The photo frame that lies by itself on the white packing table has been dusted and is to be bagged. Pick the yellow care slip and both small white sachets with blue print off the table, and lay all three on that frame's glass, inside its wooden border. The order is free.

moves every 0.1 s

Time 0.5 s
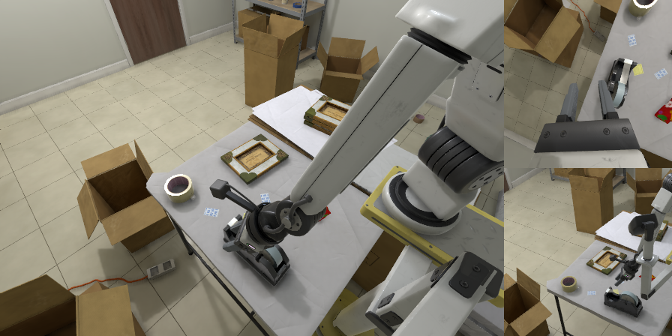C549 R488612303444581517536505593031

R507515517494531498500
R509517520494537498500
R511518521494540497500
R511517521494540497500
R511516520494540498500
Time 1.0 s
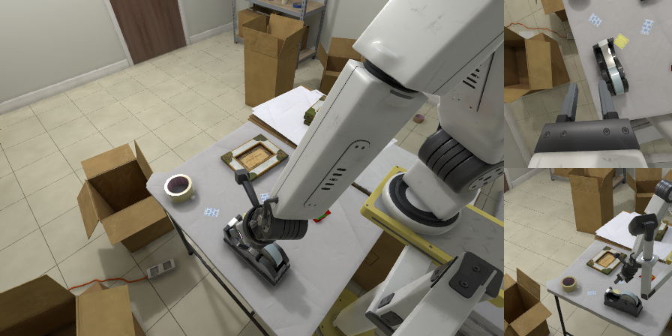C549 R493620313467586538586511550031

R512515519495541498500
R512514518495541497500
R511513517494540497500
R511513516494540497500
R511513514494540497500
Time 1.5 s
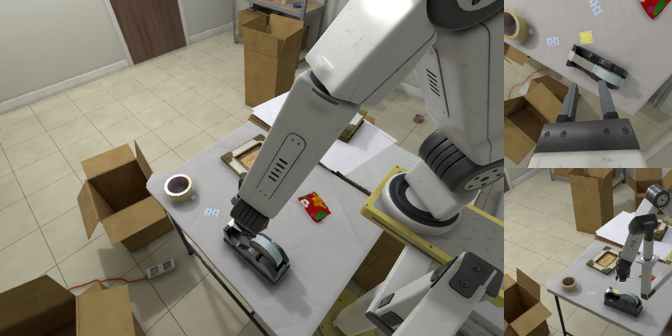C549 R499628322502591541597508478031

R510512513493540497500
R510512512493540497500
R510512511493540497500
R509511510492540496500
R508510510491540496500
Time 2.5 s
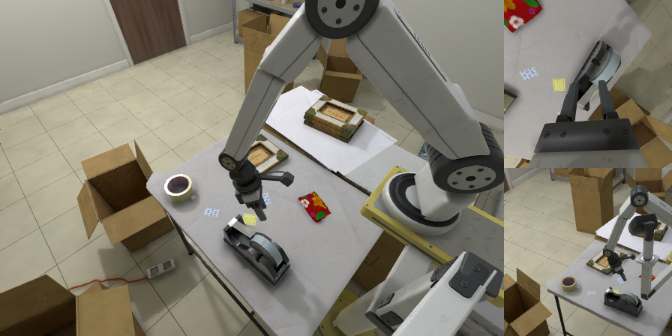C549 R507639333534591475488477403031

R503510508488538495500
R503509507488538495500
R502509507488538495500
R501510508488538495500
R500510509487538495500
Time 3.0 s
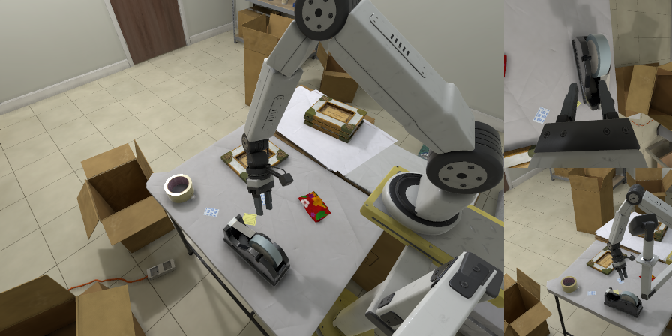C549 R508644337511578439428463441031

R500510509486538494500
R500510509486538494500
R499511510486538495500
R499511510486538495500
R499512511486537495500
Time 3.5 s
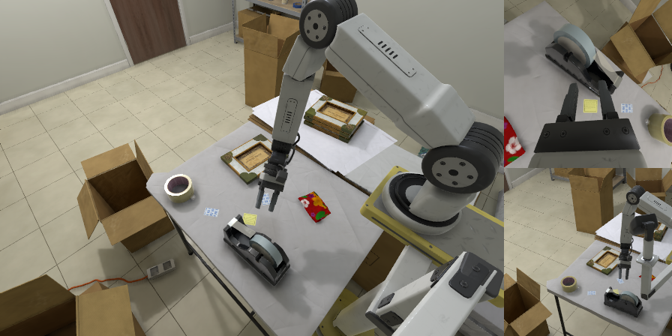C549 R508650342469561427407465511031

R499513512486537494500
R499514513486538494500
R499516512486538494500
R499518512487538493500
R499521513488538493500
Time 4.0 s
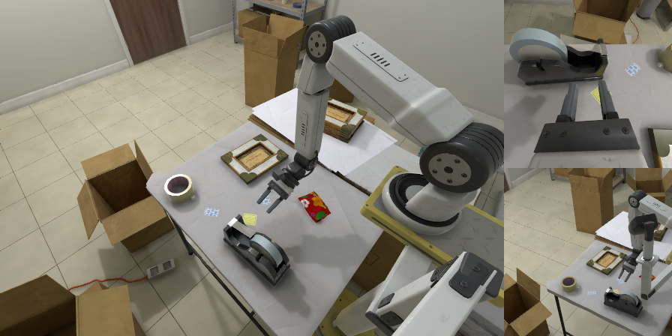C549 R507658349431551449435486574031

R499523513490538492500
R500525512492536491500
R500526510495532491500
R499523507498526493500
R499519504500520494500
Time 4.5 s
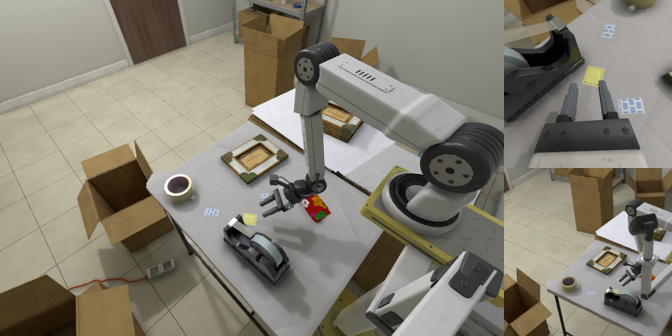C549 R507671353419557487484501599031

R500513502501513496500
R500508501501507497500
R499504501501504498500
R499502500
R500501500
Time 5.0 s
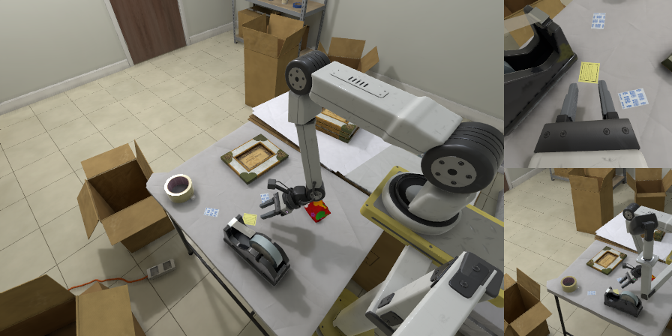C549 R507674354421561496495500600031

hold
hold
R499501500
R493503500500502500500
R486506500500503500500
R481511499500504500500
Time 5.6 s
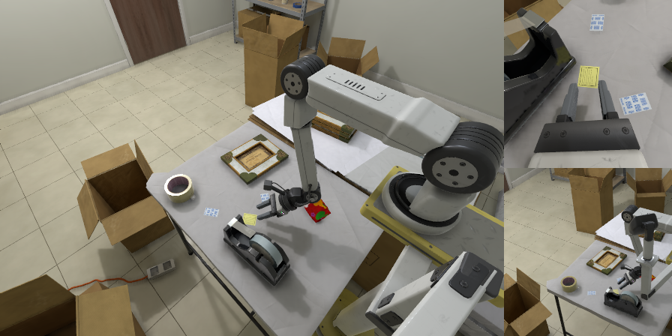C549 R503676354421561498498500600031

R479516499500505500500
R483517500500504500500
R491516500500502500500
R497512500
R499509500
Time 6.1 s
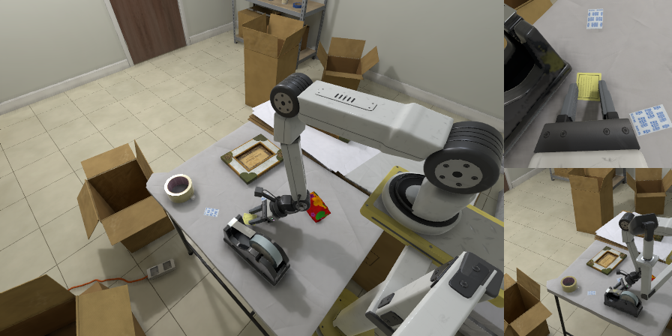C549 R497684354421561502502500600031

R500506500
R500504500500500500469
R500505500
hold
hold
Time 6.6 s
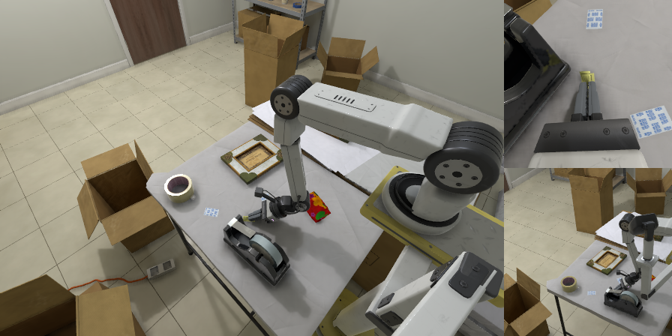C549 R497684354420559502502500600001

hold
R501504499
R501502499
R501497499
R501490500
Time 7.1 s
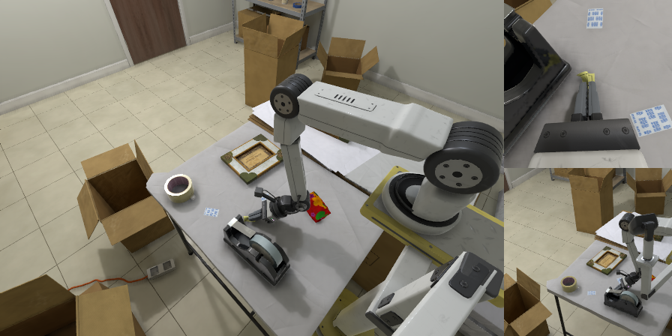C549 R497683354420561502502500600001

R500481502
R500476504
R500478506
R500484507
R500492505
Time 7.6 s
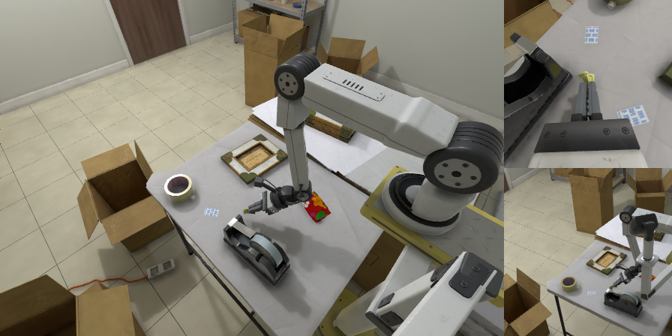C549 R497673356420561502502500600001

hold
hold
hold
R502500509500503500500
R503499521500506500500
R505499537500510499500
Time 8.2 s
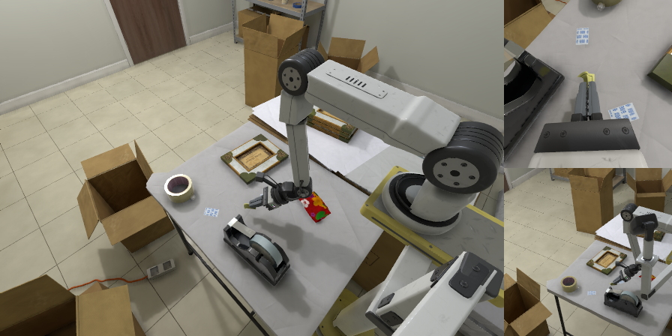C549 R498673362421561506508500600001

R507499548499514499500
R509498554499516499500
R510498555500516499500
R509498555500516499500
R509498555500516499500
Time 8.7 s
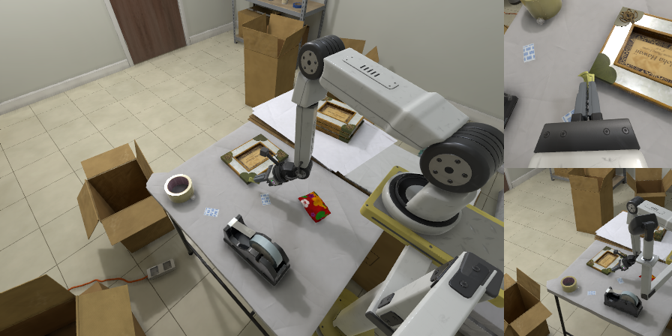C549 R503672390427562527535501594001

R510499555500516499500
R510499555500517499500
R510500553500516499500
R509501551500515499500
R508502545499513499500
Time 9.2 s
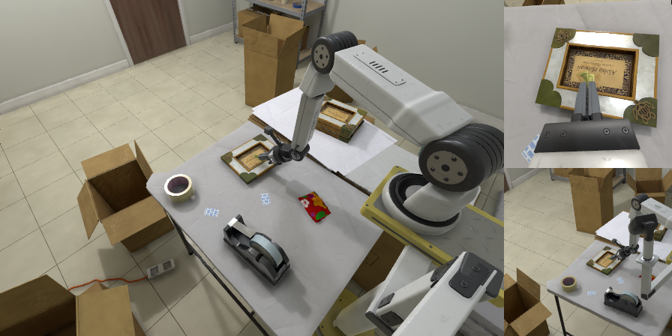C549 R508672418438563546560500580001

R507502536499511499500
R505502524500508499500
R503501514500505499500
R501501507
R501500503
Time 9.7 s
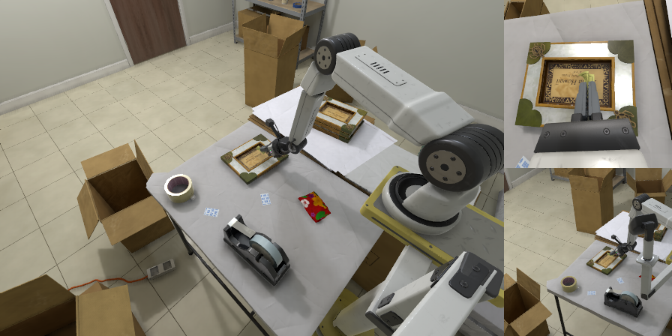C549 R510673428444565552568500574001

R500500501
hold
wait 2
R502504501
R503508502500501500500
R503513502
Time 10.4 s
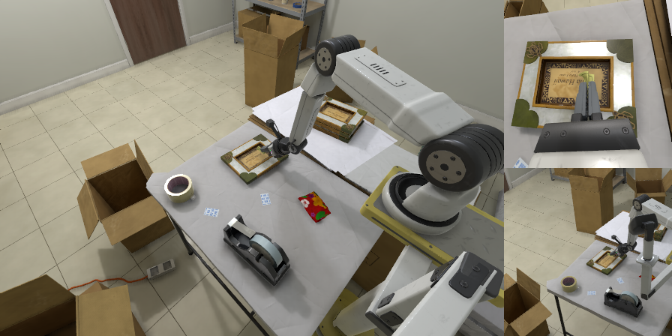C549 R510674429444565552568500573001

R501516501
R501515501
R500512500
R500509500
R500506500
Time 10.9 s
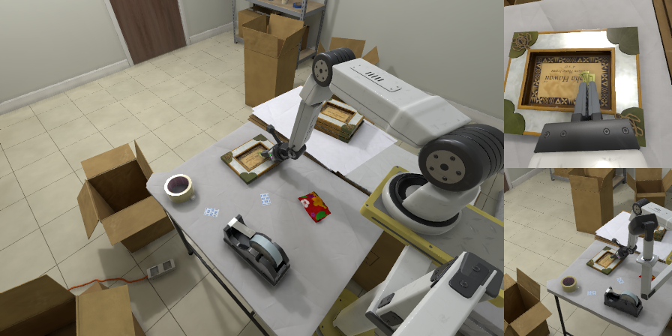C549 R511681429444565552568500573001

hold
R500502500500501500529
hold
hold
hold
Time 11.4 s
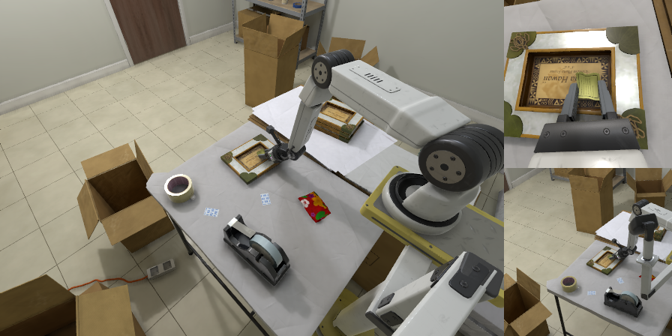C549 R510682429444564553569500573030

hold
hold
R499493495
R495485490500499500490
R486480478500493501490
R478483466500486501500
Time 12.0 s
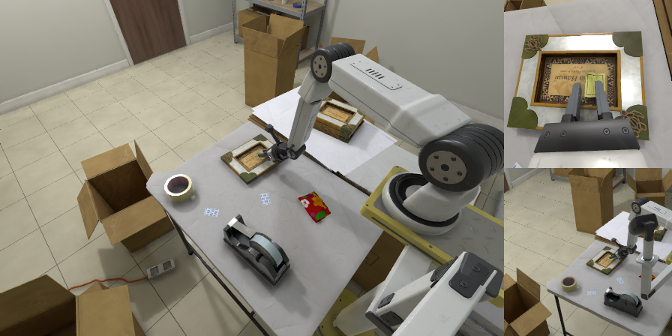C549 R508677424442564551566500575020

R473488458500482501504
R472494456501481502500
R472498455501481502500
R472500455500480502500
R473501455500480502500
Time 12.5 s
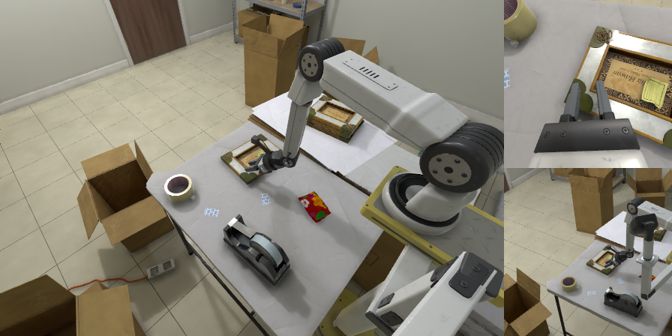C549 R493673402427562529537501593024

R473502455500480502500
R473502455500481502500
R473502455500481502500
R473501455501481502500
R474501456501481501500
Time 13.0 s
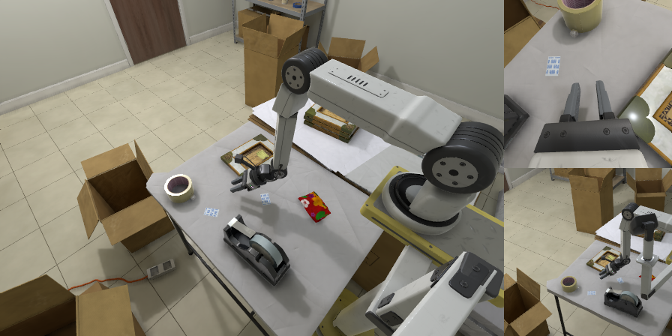C549 R479674378419559502503501600024

R478500461500483501500
R482500468500486501500
R488500478500490501500
R493499487500494501500
R496499493500497501500
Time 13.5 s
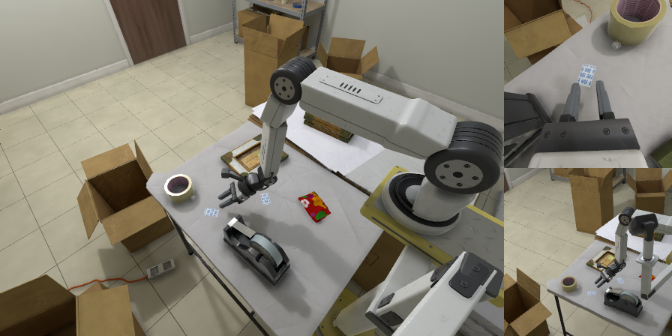C549 R471674363420558484481500598024

R498499497
R499500499
hold
hold
hold
R494502499
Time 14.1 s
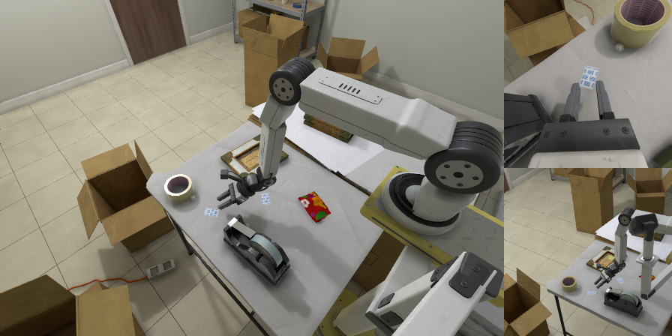C549 R470674362420557483480500598024

R487506498
R481511496
R479516496
R484517497
R491516498
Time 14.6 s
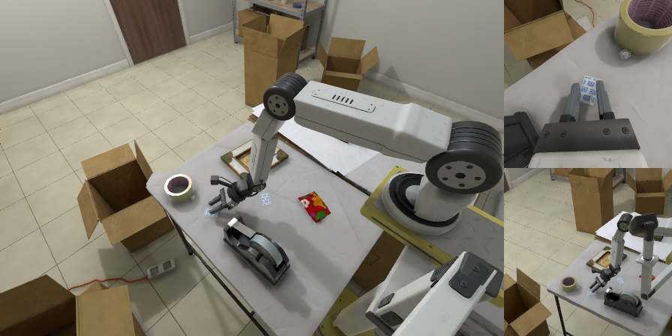C549 R462680361420557483480500598024

R496512500
R499509500
R500506500
R500504500500500500476
R501504500500500499500
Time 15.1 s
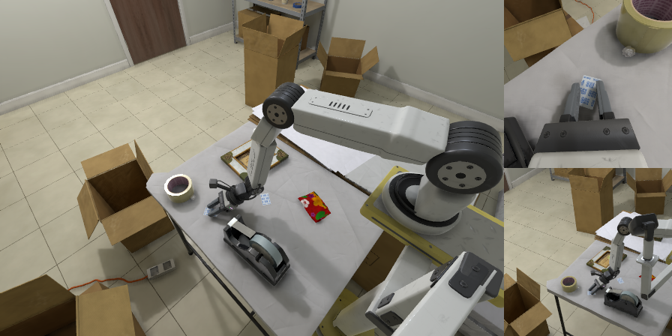C549 R460684361419557483480500598023

R501505500
hold
R501504499
hold
R502502498
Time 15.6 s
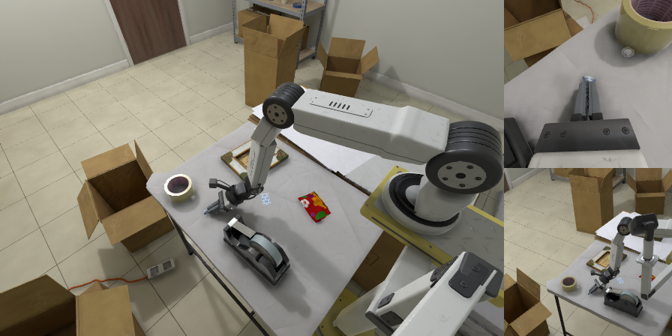C549 R460684361419557484480500598002

R502496498
R501490499
R500481502
R502477504
R503478506
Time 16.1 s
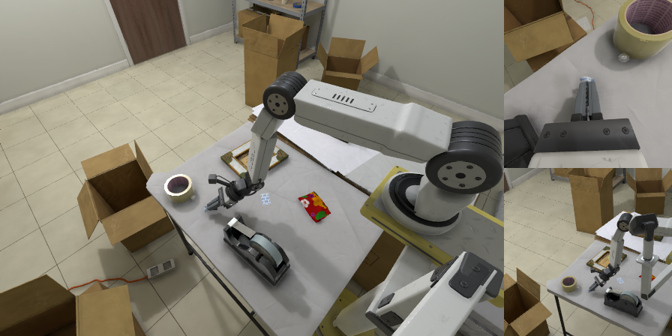C549 R461677361420558484480500598002

R504484506
R502491504
hold
R500500500
hold
hold
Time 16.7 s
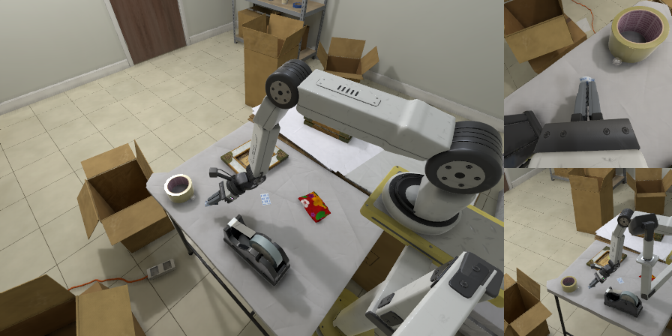C549 R462673363420558483480500598002

R504500508500503500500
R508500517500506499500
R514499530500511499500
R519499540500515498500
R521499545499517498500
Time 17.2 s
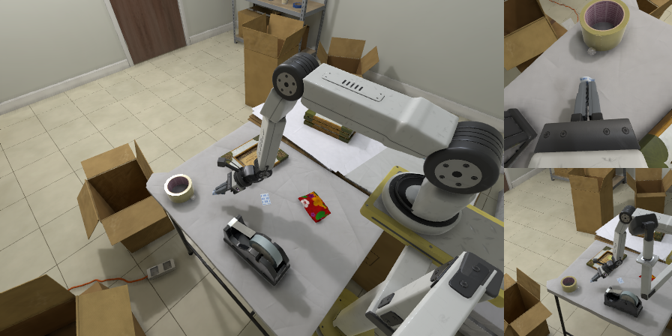C549 R469672377420559497497500600002

R521498546499518498500
R522498546500518498500
R522499545500518498500
R522499545500518498500
R522499546500517498500
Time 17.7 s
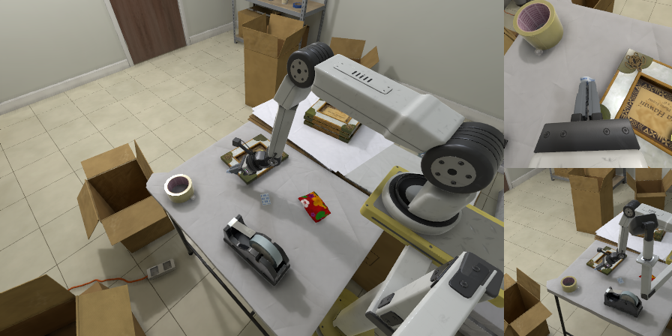C549 R480672401425562522529501596002

R523500545500517498500
R522501543500517498500
R519502537500515498500
R515503530500512499500
R510503521500508499500
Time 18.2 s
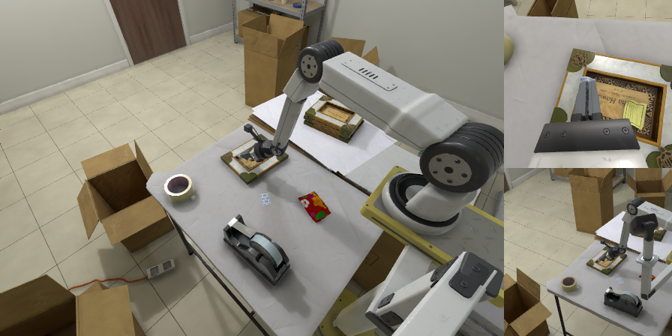C549 R490673420434564540552500585002

R507502513500505499500
R503500506
hold
R500500500
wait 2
R500504500
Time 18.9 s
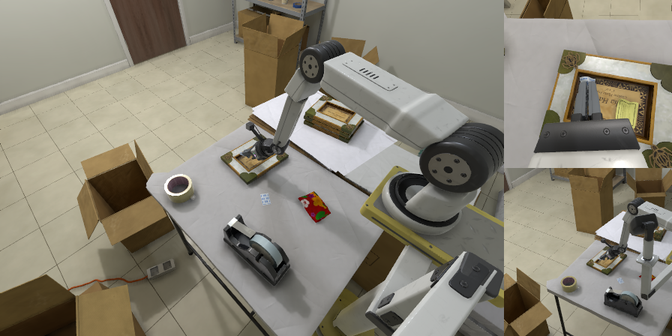C549 R491673422436564542555500584002

R500508500
R500513500
R500516500
R500514500
R500511500
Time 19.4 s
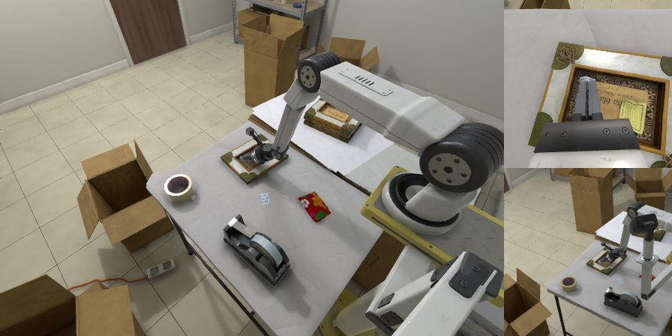C549 R491680422436564542555500584002

R500508499
R500506500
R500504500
R501503500500500500523
R501502499
